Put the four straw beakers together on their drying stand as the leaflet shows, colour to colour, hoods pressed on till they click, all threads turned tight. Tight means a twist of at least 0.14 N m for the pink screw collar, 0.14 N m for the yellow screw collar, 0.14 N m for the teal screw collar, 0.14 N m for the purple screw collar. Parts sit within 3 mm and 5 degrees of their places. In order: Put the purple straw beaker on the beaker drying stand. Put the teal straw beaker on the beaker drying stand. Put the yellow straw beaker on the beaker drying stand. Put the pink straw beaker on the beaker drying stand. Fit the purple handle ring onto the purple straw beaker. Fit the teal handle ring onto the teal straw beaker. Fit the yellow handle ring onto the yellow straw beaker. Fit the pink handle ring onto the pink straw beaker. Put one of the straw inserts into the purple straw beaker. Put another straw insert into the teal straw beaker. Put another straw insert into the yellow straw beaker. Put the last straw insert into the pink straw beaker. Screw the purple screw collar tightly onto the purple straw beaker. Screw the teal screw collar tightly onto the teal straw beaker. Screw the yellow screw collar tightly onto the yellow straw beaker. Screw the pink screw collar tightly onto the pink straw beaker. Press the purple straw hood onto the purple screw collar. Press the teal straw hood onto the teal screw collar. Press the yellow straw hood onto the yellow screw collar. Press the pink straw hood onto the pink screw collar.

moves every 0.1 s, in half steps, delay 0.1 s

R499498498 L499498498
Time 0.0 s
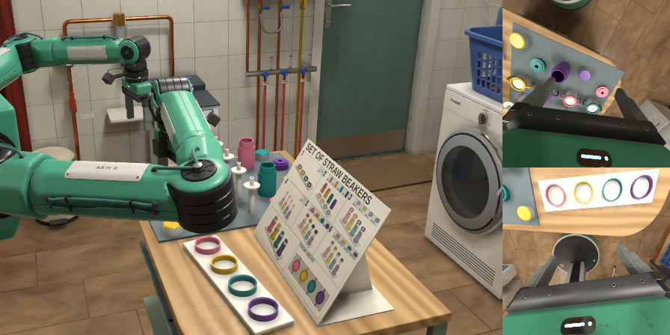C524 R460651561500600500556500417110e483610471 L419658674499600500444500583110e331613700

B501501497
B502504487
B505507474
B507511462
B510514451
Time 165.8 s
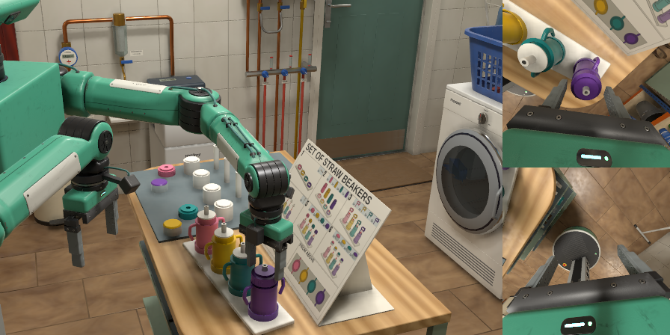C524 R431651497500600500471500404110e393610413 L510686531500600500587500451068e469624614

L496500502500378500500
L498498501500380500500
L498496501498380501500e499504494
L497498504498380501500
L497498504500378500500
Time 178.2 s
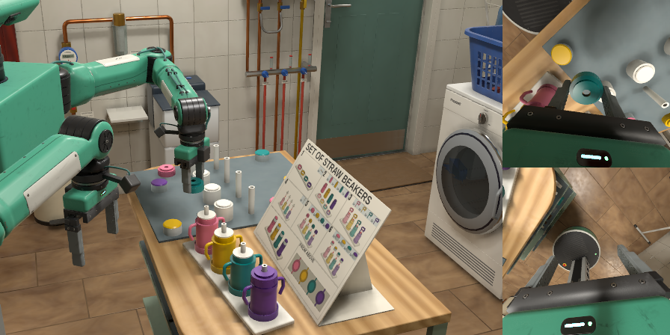C524 R431651497500600500471500404110e393611414 L464685628500600501539499592056e426623715

L543460402500430500500
L544466400500422500500
L545470397499414498500e580490412
L545474397497408499500e573486407
L545478397497404499500e564490407
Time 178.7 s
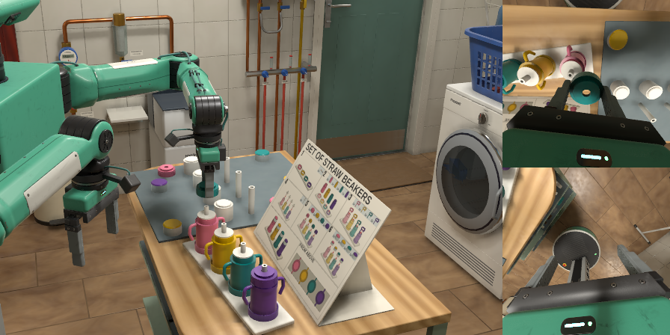C524 R431651497500600500471500404110e393611414 L476676602499600501471499596056e449621694

L544480400499406498500
L546480399499410498500
L546486396499416498500
L547486398497424499500
L547488398499432498500e535492395
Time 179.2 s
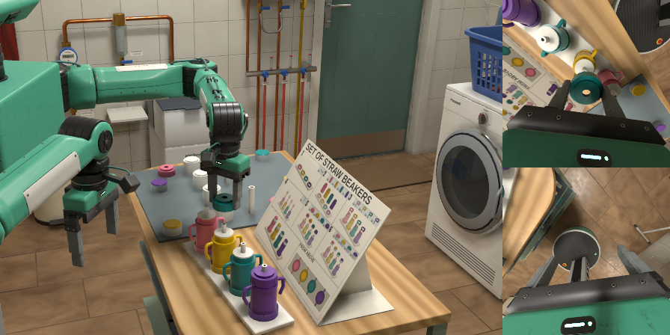C524 R431651497500600500471500404110e392611413 L489671573498600500409498541056e466619663

L545496406499442498500e527496397
L537508417499454498500e518502411
L527516440499470498500e511506435
L516522466499482498500
L508520489
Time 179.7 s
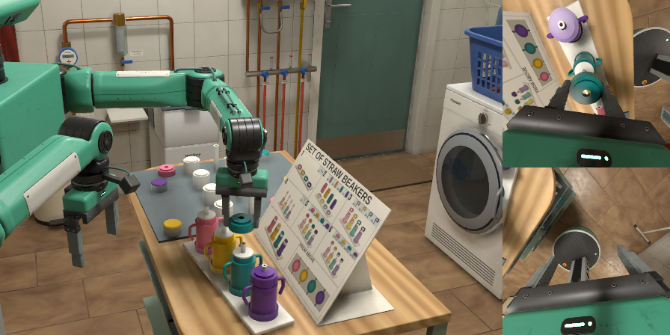C524 R431651497500600500471500404110e393611414 L498674553499600500400499505056e470619642

hold
hold
hold
hold
hold
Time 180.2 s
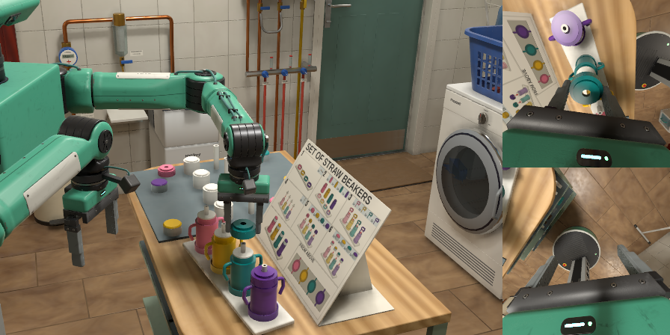C524 R431651497501600500471500404110e393611413 L498675553499600500400499505056e470620642

hold
L498498505
hold
L498498505
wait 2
L498510501
